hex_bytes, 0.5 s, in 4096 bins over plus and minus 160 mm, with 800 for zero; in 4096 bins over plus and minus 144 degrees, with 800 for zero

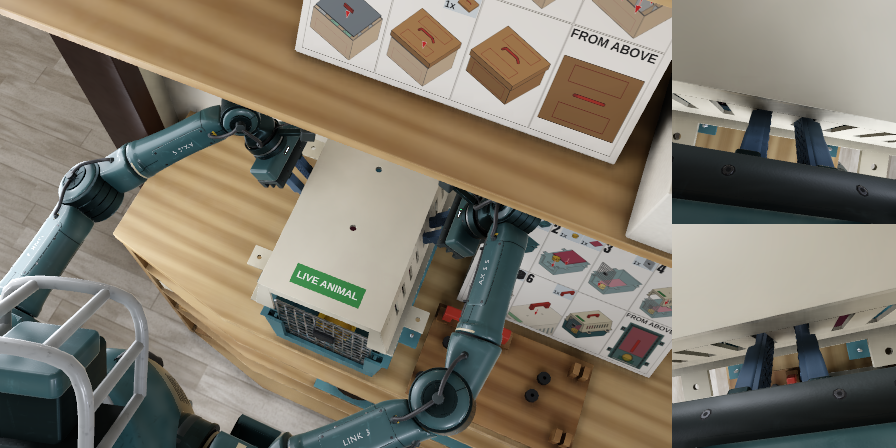R 162 1069 469, -51 84 21, 39 0 92, 22. L -49 1071 556, 51 83 -22, -40 0 -92, 22. Base. Camera 2248, 0 91 41, 100 0 0

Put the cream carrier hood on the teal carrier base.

6A48119E57F77FF80FEBA6DA7A99FD80180180FEBF800800800
